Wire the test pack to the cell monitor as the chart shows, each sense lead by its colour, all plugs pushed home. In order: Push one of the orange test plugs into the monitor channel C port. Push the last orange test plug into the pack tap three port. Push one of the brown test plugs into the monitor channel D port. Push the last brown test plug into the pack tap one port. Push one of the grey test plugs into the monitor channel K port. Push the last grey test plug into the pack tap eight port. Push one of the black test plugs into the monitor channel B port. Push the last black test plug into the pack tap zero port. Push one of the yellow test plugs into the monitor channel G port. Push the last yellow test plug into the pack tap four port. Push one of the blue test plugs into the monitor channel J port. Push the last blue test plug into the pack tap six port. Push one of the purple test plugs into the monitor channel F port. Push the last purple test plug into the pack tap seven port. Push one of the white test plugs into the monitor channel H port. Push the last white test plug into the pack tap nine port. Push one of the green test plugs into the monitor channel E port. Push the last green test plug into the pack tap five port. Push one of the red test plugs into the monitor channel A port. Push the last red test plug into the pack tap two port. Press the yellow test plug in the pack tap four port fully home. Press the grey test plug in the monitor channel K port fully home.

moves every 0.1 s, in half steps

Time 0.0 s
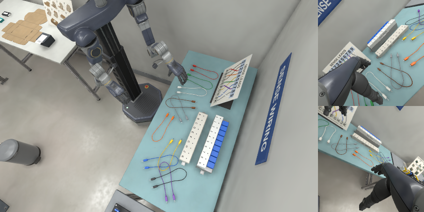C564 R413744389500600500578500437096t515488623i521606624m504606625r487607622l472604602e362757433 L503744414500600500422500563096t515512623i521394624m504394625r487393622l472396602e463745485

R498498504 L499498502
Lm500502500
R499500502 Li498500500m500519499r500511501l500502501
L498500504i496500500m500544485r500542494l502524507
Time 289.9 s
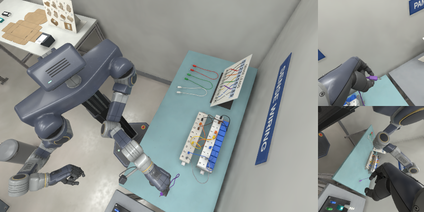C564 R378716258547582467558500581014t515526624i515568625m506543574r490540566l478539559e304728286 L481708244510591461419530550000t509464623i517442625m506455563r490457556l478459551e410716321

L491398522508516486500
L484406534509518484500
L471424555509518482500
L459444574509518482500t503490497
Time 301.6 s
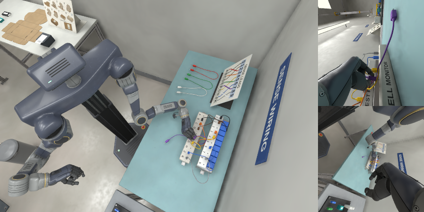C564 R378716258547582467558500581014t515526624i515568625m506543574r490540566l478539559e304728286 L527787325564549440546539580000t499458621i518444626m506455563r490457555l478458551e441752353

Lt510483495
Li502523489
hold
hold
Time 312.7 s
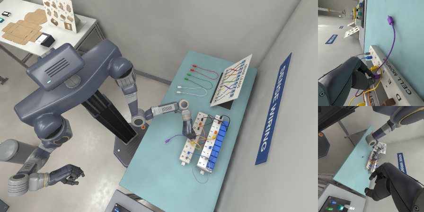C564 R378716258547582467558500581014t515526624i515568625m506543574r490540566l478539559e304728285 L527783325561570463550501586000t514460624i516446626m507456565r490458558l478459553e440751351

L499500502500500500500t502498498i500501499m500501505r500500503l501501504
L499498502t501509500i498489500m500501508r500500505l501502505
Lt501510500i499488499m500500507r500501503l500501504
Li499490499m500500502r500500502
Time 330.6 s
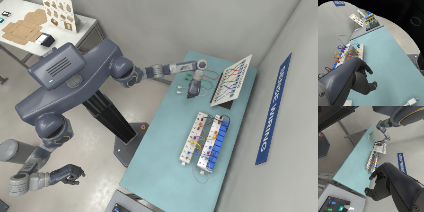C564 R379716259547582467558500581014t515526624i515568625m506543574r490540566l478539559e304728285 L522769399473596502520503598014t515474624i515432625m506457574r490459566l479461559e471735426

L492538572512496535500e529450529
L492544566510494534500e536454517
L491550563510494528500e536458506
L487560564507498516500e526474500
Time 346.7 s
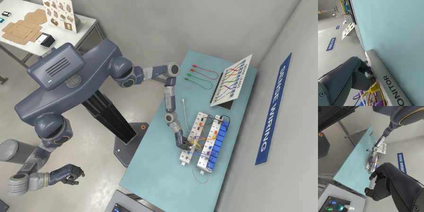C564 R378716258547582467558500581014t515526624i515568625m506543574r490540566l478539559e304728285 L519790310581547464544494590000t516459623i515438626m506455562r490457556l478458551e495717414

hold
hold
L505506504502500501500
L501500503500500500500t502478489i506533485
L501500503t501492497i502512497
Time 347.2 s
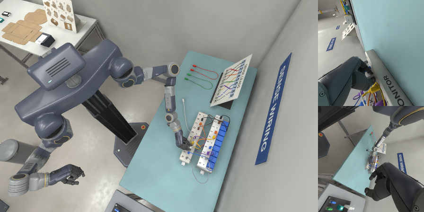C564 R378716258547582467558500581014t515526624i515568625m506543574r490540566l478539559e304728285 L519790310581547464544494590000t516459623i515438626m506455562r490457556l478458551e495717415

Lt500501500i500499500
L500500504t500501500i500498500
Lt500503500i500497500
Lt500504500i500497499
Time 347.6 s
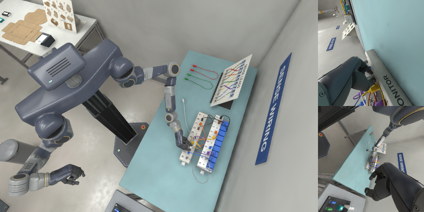C564 R378716258547582467558500581014t515526624i515568625m506543574r490540566l478539559e304728285 L519790310581547464544494590002t516461623i515434627m506455562r490457556l478458551e495717415

Lt499509501i499497499m500501505r500502504l500502504
Lm500500505r500501503l500501503
L497498501t499506501i500499499m500501507r500502506l501502505
L500486500498500504500t499506501i500501500m500500503r500501504l500500503
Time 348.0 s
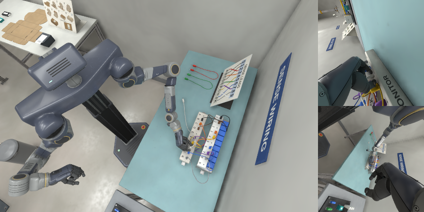C564 R379716258546582467558500581014t515526624i515568625m506543574r490540566l478539559e304728285 L519790310581547464544494590009t516467623i515431625m506456568r490458560l478460554e495717415

L501472498495500507500t499507501i500502500m500500502r500500504l500500503
L503466499494500508500i500503500m500500502r500500502l500500502
L503468499496500509500t499506501r500500502
L502480501t499506501m500500502r500500502l500500501
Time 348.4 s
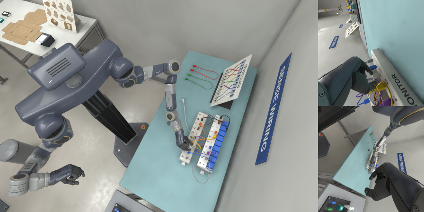C564 R378716258547582467558500581014t515526624i515568625m506543574r490540566l478539559e304728286 L519784309578551463544499590012t515472624i515434625m507456571r490459564l478460558e496713416

L498492499499500502500t499503501m500500502r500500502
Lt500498500i500501500m500500502r500501501l501500501
Lm500500502r500501501
hold
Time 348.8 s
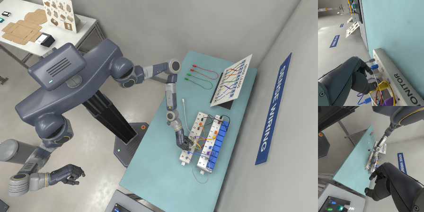C564 R379716258547582467558500581014t515526624i515568625m506543574r490540566l478539559e304728286 L519783309577551462544500590014t515474625i515434625m507456573r490459566l479460559e497712416

Lm499500501l500501501
Lt500499500
L497500501m500500501
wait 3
L498500504499500502500
Lt500495500i500504500
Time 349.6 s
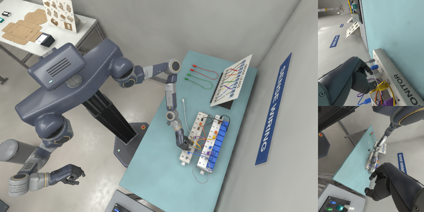C564 R379716258547582467558500581014t515526624i515568625m506543574r490540566l478539559e304728286 L519783309577552462544500590011t515472625i515435625m507456574r490460566l479461560e497712416

Lt500494500i500505500
L499498502t500494500i501505500
Lt500494500i501505500
Lt500495500i501505500
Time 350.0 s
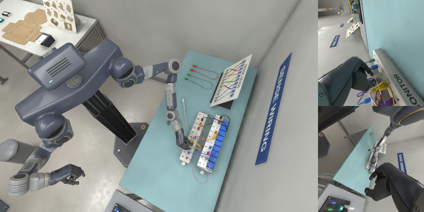C564 R379716258547582467558500581014t515526624i515568625m506543574r490540566l478539559e304728286 L519783309577552462544500590002t515465625i516440626m507456574r490460566l479461560e497712417

Lt500494500
Lt500494500i500500499
Lt501495498i501506498
Lt501486494i502516495m500500497r500500497l500499498
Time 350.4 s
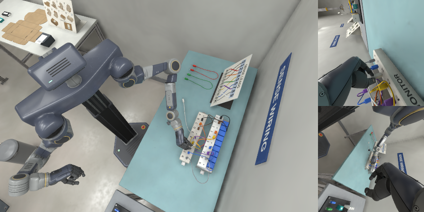C564 R378716258547582467558500581014t515526624i515568625m506543574r490540566l478539559e304728286 L519783309577552462544500590000t515460625i516442625m506456574r490460566l479461560e497712417

Lt503479490i504523491l501500497
Lt502481492i504520492m500500497r500500497l501499497
L501504503t502480492i504521491m500500497r500500497l501499497
L503508503t502482493i504519492m500500497r500500497
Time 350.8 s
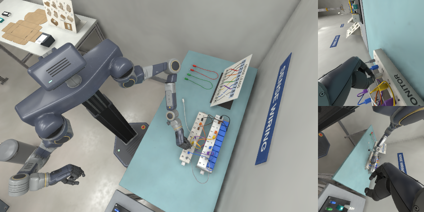C564 R378716258547582467558500581014t515526624i515568625m506543574r490540566l478539559e304728286 L519783309577552462544500590000t516454622i516447625m507456570r490460562l479460556e496712417

L505510504t501489495i503514494m500500497r500500497l500500498
L505512504t502489495i503516493m500500497l500500498
L507514505t502487494i503517492m500500497r500499498
L507516505i503519492
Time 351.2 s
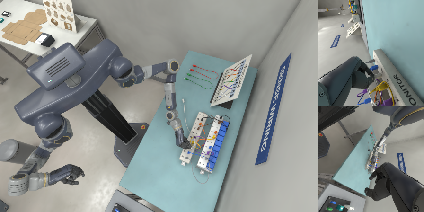C564 R378716259547582467558500581014t515526624i515568625m506543574r490540566l478539559e304728285 L519784310577551462544501590000t514454622i516446625m507456567r491460559l479460554e495714417

L507516503t503486494
L509518504t503485494i503520491r499499499
L508522506t502484493i502521490
L510522506t502483492i502522489l500499499
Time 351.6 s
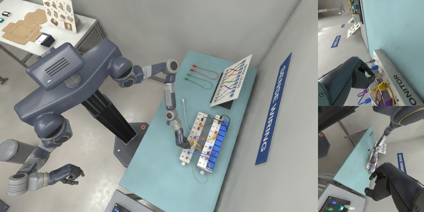C564 R377716259547582467558500581014t515526624i515568625m506543574r490540566l478539559e304728286 L518783310577551461544501590000t515454622i517446625m507456566r490459558l479460553e495715418

Lt503482492i504523489m500499499r500499499
L513518505t504481491i505524488
Lt504480490i505525487
Li505526487m500500499
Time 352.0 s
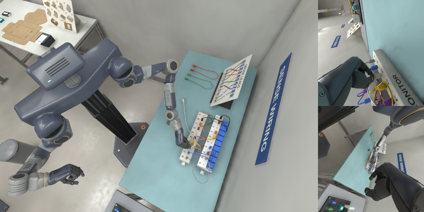C564 R378716259547582467558500581014t515526624i515568625m506543574r490540566l478539559e304728285 L518784310577551461545501590000t514453622i516445625m507455565r490458558l478459552e494715418

Lt504479489i505527486r500499499l500500499
Lt505478488i506528485m500500499
L511518505502498501500
L506508502500500500500t503487493i504520490m500500502r500501501l501501501
L499500502t502504500i501504497m500501506r500502506l501502503
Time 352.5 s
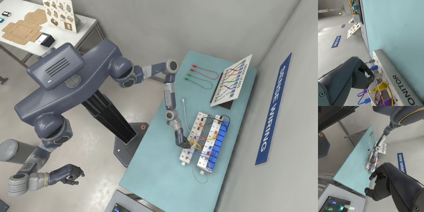C564 R378716258547582467558500581014t515526624i515568625m506543574r490540566l478539559e304728285 L518784310577550461545502589000t514454622i516445625m507455565r490458558l479459552e494715419

L500500500t501516502i499492500m500503507r500501504l500501504
L500500500500500500500t501516503i499491501m500501507r500501507l500501503
Lt500514502i499490501m499500505
Lt500505501i499492501m500500502r500501503l500500502
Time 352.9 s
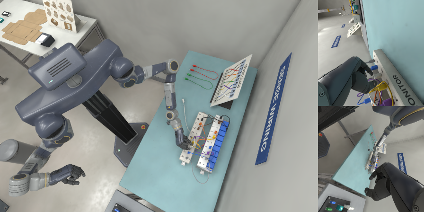C564 R379716258546582467558500581014t515526624i515568625m506543574r490540566l478539559e304728285 L518784310577551461545502589009t515471624i516436625m506457574r490460565l478461556e494715419

L497496503t500503500i499495500m500500501r500500501l500500502
L491482507t500503500
L486464514i500499500l500500502
L479448526506506502500e524422514
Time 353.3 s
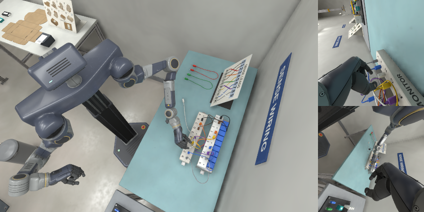C564 R379716258546582467558500581014t515526624i515568625m506543574r490540566l478539559e304728285 L517780311577551461545502589013t515473624i515433625m507457574r490460566l478461558e495711420

L474440537515514506500l501500501
L476450542521520506500l501500501
L484464545525522508500
L490474550527522509500
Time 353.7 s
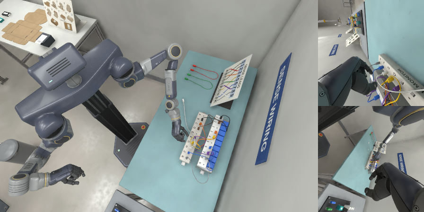C564 R378716258547582467558500581014t515526624i515568625m506543574r490540566l478539559e304728286 L512769321567562459558490581014t515474624i515433625m507457574r490460566l479461560e500687422

L493480553528522511500
L496488557528522511500
L497494559528522511500
L500500563530520512500
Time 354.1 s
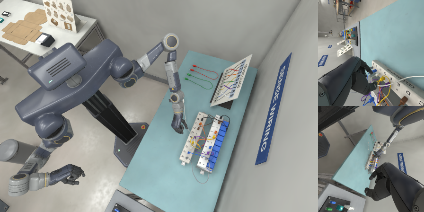C564 R379716258547582467558500581014t515526624i515568625m506543574r490540566l478539559e304728286 L511767334555575464572479566014t515474624i515433625m507457574r490460566l479461560e496673426

L503504566530518512500
L505508567529518514500
L505512567529518514500
L504516569531518515500
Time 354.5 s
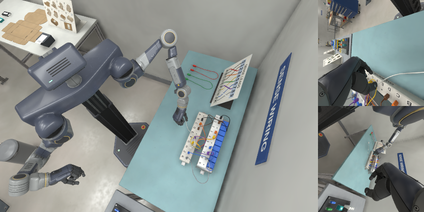C564 R379716258547582467558500581014t515526624i515568625m506543574r490540566l478539559e304728285 L511770349543587475582474550014t515474624i515433625m507457574r490460566l479461560e494667427

L506518570531516515500
L507520568531514515500
L507522568530514517500e513508484
L507524568530514517500e510526496
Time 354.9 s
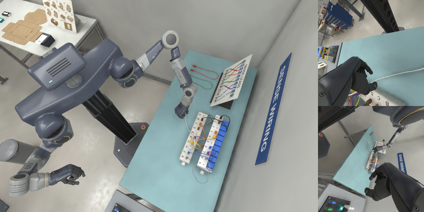C564 R379716258546582467558500581014t515526624i515568625m506543574r490540566l478539559e304728285 L513774362532594489590474536014t515474624i515433625m507457574r490460566l479461560e496666423

L506524565532512517500e512540498
L507526561532510517500e514544493
L506528559532510517500e515550489
L506526554532510517500e518556483
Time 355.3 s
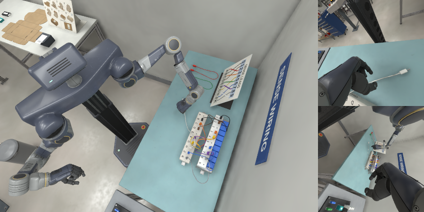C564 R379716259547582467558500581014t515526624i515568625m506543574r490540566l478539559e304728285 L514781378517598512596480521014t515474624i515433625m507457574r490460566l479461560e499676423

L506526550531508519500e517558479
L505528545531506519500e515562474
L506528539531506519500e516558466
L504528532531506519500e519562454
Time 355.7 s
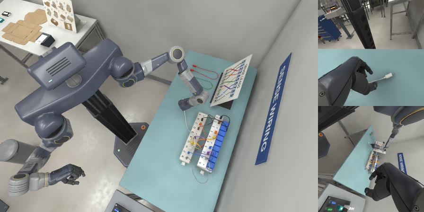C564 R379716259546582467558500581014t515526624i515568625m506543574r490540566l478539559e305728286 L515786388506595531599490514014t515474624i515433625m507457574r490460566l479461560e502688417

L501528524531504519500e517562449
L500522515525502517500
L500516511517502511500
L498506506508502506500
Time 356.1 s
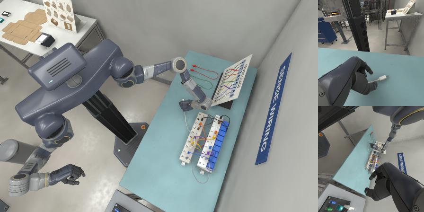C564 R379716258546582467558500581014t515526624i515568625m506543574r490540566l478539559e304728286 L516791392495587549599500510014t515474624i515433625m507457574r490460566l479461560e505699407

hold
L497500501
L499500502
L499500502
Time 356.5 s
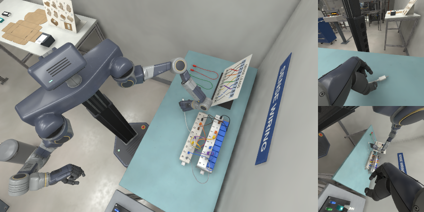C564 R379716259547582467558500581014t515526624i515568625m506543574r490540566l478539559e304728286 L515791392495587549600501510014t515474624i515433625m507457574r490460566l479461560e505699406

L499502513
L498506527
L496510535500498500500
L496518535
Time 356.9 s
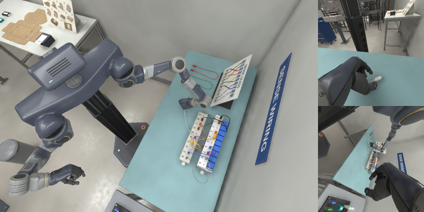C564 R379716258547582467558500581014t515526624i515568625m506543574r490540566l478539559e304728286 L515793398494587549599501511014t515474624i515433625m507457574r490460566l479461560e504699409

L496528524501498498500
L497536512e493532497
L498530504e490536498
L500518500e493526497
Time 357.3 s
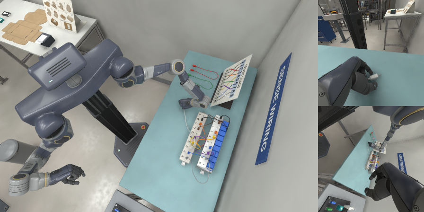C564 R379716258546582467558500581014t515526624i515568625m506543574r490540566l478539559e304728286 L515799400494587550599500511014t516473624i515433625m507457574r490460566l479461560e503705409

L499508502
hold
Lt499496500i500504500
hold
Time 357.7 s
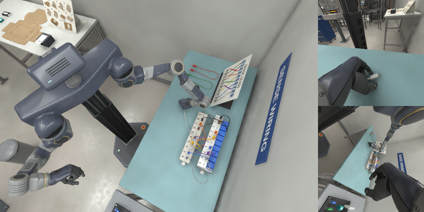C564 R378716258547582467558500581014t515526624i515568625m506543574r490540566l478539559e305728286 L515799400495587550599500511012t516473624i516434625m507457574r490460566l479461560e502706409

Li500504500
Lt499495500i500505500
Li500505500
Lt499496500i500506500
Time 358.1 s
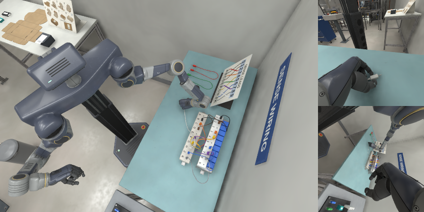C564 R378716258547582467558500581014t515526624i515568625m506543574r490540566l478539559e305728286 L515799400494587550599500511007t516468625i516436626m507457574r490460566l479461560e502706409

Lt498495500i500507500
Lt499495500i501507500
Lt499495500i501509499
Lt500496498i501509497
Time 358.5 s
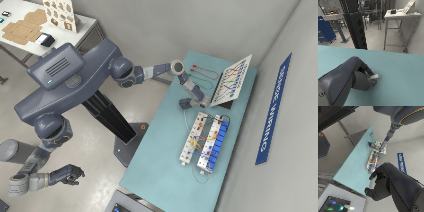C564 R378716258547582467558500581014t515526624i515568625m506543574r490540566l478539559e305728286 L515799400494586550599500511001t516465625i516440627m506457574r490460566l479461560e502706409

Lt500487495i502516494m500500498r500500498l500500498
Lt501479492i503524490m500500497r500500497
Lt502477490i504525489m500500497l501500497
Lt501478491m500500497r500500497
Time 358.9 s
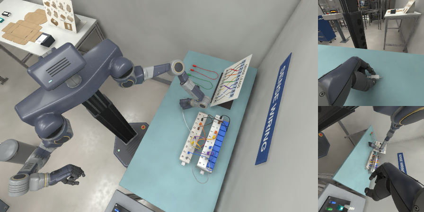C564 R379716258547582467558500581014t515526624i515568625m506543574r490540566l478539559e305728286 L515799400495586550599500511000t516463624i520442627m506457571r490460563l479461557e502706409

Lt502479491m500500497r500500497l501500498
Lm500500497r500500497l500500498
hold
L498492499m500500497r500500497l500500498
